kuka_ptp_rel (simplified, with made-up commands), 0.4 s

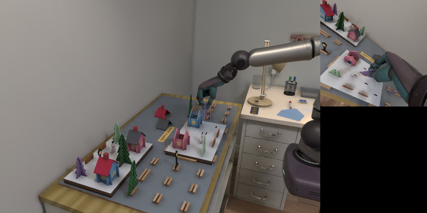R joints -36 -5 -30 107 -9 38 10, 497 35 202, 3 0 -100, 100 0 3, 0, tips 15 40 125, 24 53 126, 7 55 125, -10 43 56, -22 42 51. Torso joints 542. Base. Camera 282 1044 631, 36 -85 -39, -92 -39 0

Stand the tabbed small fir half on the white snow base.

PTP_REL {A1 -1.96, A2 0.43, A3 -18.32, A4 3.70, A5 16.78, A6 -3.59, A7 -27.28}
